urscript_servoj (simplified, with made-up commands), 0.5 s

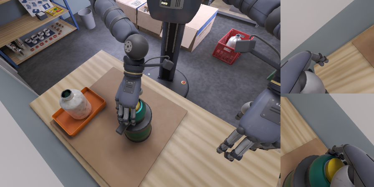R joints 102 5 -111 62 76 -57 64, 702 17 236, 2 1 -100, 100 4 2, 96, tips -2 -11 119, 26 99 125, 8 105 124, -11 105 121, -27 95 107. L joints 91 35 -64 54 75 -74 -1, 732 300 343, 0 0 -100, -96 28 0, 94, tips 15 8 124, 24 -101 125, 6 -101 125, -10 -40 66, -21 -39 60. Torso joints 700. Base. Camera 901 139 701, -49 -23 -84, -35 94 -6
right: servoj([1.7853, 0.0857, -1.9369, 1.0813, 1.3302, -1.0012, 1.1202])
right: rq_move(0)
right: set_thumb([-0.002, -0.011, 0.119])
right: set_index([0.026, 0.099, 0.125])
right: set_middle([0.008, 0.105, 0.124])
right: set_ring([-0.011, 0.105, 0.121])
right: set_little([-0.027, 0.095, 0.107])
left: servoj([1.5815, 0.6187, -1.1187, 0.9364, 1.3032, -1.2925, -0.0192])
left: rq_move(6)
left: set_thumb([0.015, 0.008, 0.124])
left: set_index([0.024, -0.101, 0.125])
left: set_middle([0.006, -0.101, 0.125])
left: set_ring([-0.010, -0.040, 0.066])
left: set_little([-0.021, -0.039, 0.060])
set_torso([0.700])
set_base([0.000, 0.000, 0.0000])

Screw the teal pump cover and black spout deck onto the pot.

right: servoj([1.8989, 0.1290, -1.8720, 1.1041, 1.4315, -1.0817, 1.0066])
right: set_thumb([0.017, -0.036, 0.107])
right: set_index([0.022, 0.130, 0.106])
right: set_middle([0.005, 0.131, 0.107])
right: set_ring([-0.012, 0.131, 0.104])
right: set_little([-0.030, 0.124, 0.085])
left: servoj([1.5812, 0.6205, -1.1188, 0.9409, 1.3023, -1.2931, -0.0168])
left: set_thumb([0.015, 0.008, 0.125])
set_base([0.000, 0.000, 0.0005])
